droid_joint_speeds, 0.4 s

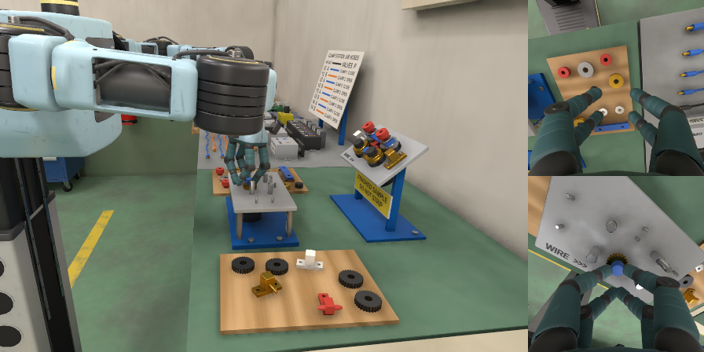R joints 85 18 -89 100 90 -96 137, 389 -13 113, -11 -8 -99, 57 -82 0, 11, tips 18 -11 130, 19 16 130, -19 6 131, -19 -4 131. L joints 88 77 -88 119 90 -91 -57, 406 313 137, 0 0 -100, 16 99 0, 36, tips 19 26 131, 19 -26 131, -19 -26 131, -19 26 131. Torso joints 727. Base. Camera 308 -759 392, 16 93 -34, 99 -16 3

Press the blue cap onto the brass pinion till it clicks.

[0.00, 0.00, 0.00, 0.00, 0.00, 0.00, 0.00, 0.82, 0.000, -0.052, 0.023, 0.000, 0.077, 0.031, 0.000, 0.080, 0.041, 0.000, -0.078, 0.044, 0.00, 0.00, 0.00, 0.00, 0.00, 0.00, 0.00, 0.68, 0.000, 0.000, 0.000, 0.000, 0.000, 0.000, 0.000, 0.000, 0.000, 0.000, 0.000, 0.000, 0.000, 0.000, 0.000, 0.000]
